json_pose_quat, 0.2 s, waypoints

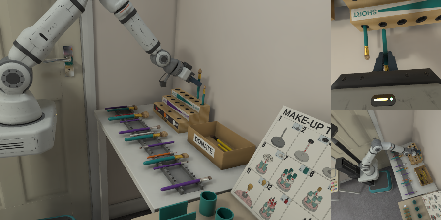R 782 76 197, 84 9 -54, -10 100 1, 10. Camera 259 -1057 522, 29 89 -35, 95 -30 4
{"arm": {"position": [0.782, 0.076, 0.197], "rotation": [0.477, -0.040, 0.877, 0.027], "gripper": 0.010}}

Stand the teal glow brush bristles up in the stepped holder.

{"arm": {"position": [0.782, 0.075, 0.193], "rotation": [0.477, -0.039, 0.878, 0.028], "gripper": 0.000}}
